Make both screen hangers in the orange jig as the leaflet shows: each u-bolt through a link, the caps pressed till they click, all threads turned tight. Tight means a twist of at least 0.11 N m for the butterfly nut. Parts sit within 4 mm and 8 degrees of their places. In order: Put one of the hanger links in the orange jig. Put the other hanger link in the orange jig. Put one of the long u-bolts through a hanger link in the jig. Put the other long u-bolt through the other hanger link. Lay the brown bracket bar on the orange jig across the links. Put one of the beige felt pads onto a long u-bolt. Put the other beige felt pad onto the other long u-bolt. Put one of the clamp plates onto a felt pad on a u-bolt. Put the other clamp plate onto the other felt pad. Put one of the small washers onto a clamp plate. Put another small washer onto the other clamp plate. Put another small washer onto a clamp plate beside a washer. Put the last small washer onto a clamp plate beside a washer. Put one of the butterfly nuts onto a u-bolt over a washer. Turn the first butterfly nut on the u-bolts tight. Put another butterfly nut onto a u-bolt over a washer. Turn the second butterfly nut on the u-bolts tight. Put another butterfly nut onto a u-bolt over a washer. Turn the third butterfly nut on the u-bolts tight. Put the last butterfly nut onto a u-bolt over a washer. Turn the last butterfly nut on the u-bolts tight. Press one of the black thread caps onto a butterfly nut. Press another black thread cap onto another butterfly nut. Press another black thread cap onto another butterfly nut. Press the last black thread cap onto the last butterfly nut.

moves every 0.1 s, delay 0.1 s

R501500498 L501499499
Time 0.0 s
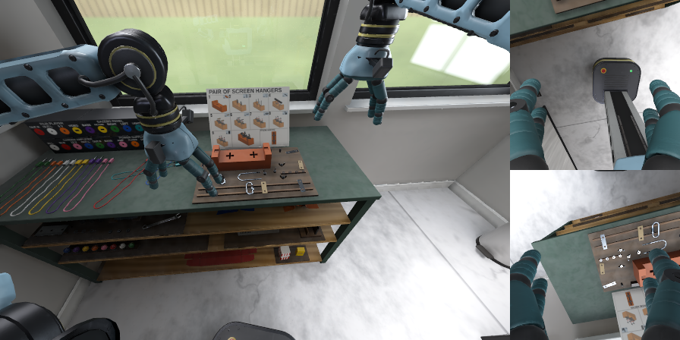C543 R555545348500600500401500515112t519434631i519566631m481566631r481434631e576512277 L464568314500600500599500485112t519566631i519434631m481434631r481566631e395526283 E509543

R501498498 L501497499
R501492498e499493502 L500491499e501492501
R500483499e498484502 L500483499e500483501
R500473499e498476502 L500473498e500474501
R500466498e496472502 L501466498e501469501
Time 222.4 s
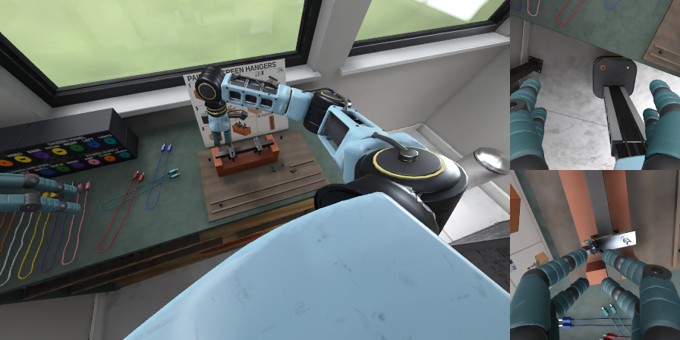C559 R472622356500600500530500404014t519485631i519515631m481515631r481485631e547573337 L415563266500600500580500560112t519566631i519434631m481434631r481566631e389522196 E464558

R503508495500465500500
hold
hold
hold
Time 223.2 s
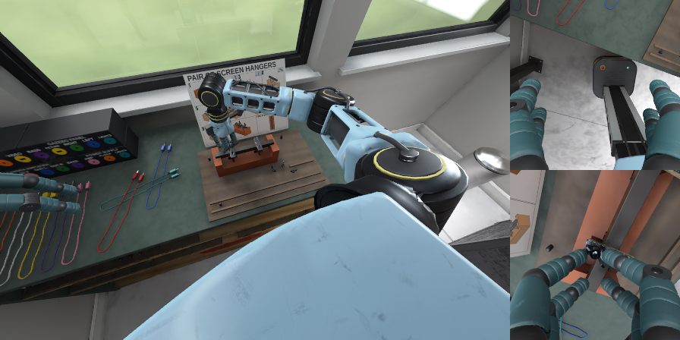C559 R473625355500600500564500423014t519485631i519515631m481515631r481485631e548573337 L415563266500600500580500559112t519566631i519434631m481434631r481566631e389522196 E464558

R497499510500569500500
R498499512500578500500
R501500512501582500500
R504500512501583500500i500499500
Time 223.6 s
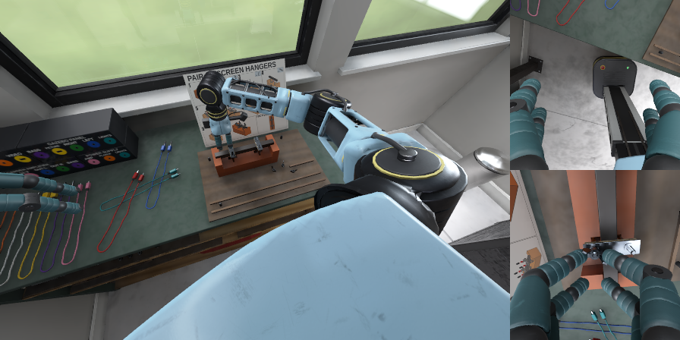C559 R472624358500600500500500400015t519484631i519516631m481515631r481485631e545575336 L415563266500600500580500560112t519566631i519434631m481434631r481566631e389522196 E464558

R507500511501584500500
R509499509500584500500t500501500e503506497
R511499507500584500500e505506497
R513499505500584500500e507506497
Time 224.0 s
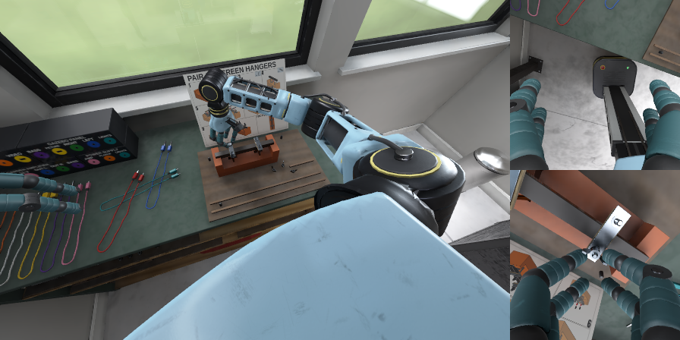C559 R474624361500600500422500437015t519484631i519516631m481515631r481485631e546577335 L415563266500600500580500559112t519566631i519434631m481434631r481566631e389522196 E464558

R514500502500583500500i500499500
R514500499501583500500
R513500496500583500500t500501499
R513499494500584500500
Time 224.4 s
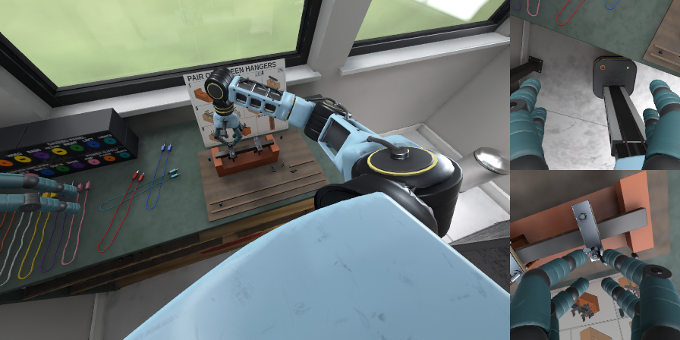C559 R478625362500600500402500521015t518485631i519516631m481515631r481485631e549580334 L415563266500600500580500560112t519566631i519434631m481434631r481566631e389522196 E464558

R510499491500584500500i500498500
R509499490500580500500
R506498491500559500500
R503497495500531500500
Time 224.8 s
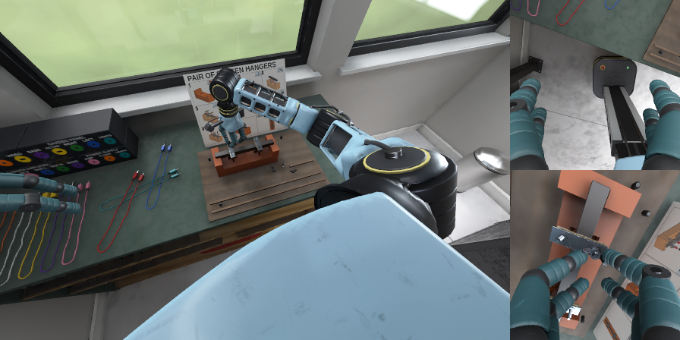C559 R481625360500600500453500589014t518485631i519515631m481515631r481485631e551585331 L415563266500600500580500560112t519566631i519434631m481434631r481566631e389522196 E464558

R500495501500490500500
R497493506500456500500
R494492508500433500500
R492492508500422500500i500500499
